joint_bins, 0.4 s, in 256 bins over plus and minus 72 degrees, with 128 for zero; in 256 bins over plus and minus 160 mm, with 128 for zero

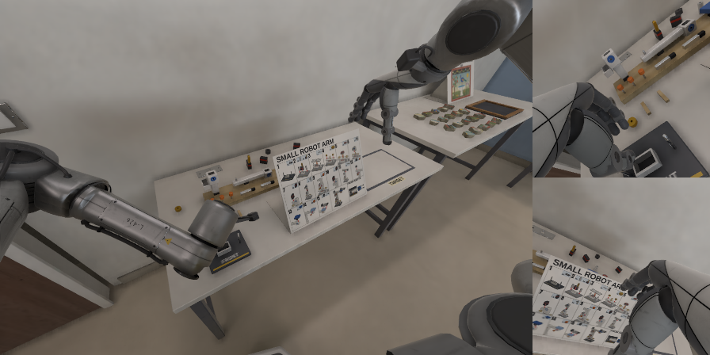R joints 51 84 -9 113 -97 96 -142, 509 -350 422, 0 0 -100, 100 0 0, 104, tips 9 -10 133, 25 112 135, 7 113 135, -11 113 131. L joints 84 38 -104 137 40 -97 139, 498 51 117, 3 1 -100, -96 -28 -3, 30, tips 15 -29 133, 25 -76 135, 6 -76 134, -11 -44 70. Torso joints 671. Base. Camera 138 -19 638, 74 -15 -66, -20 -98 0

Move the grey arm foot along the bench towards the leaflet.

128 128 128 128 128 128 128 255 128 128 128 128 128 128 128 128 128 128 128 128 128 127 126 127 127 129 129 99 128 128 128 128 128 128 128 128 128 128 128 129 128 128 128 128
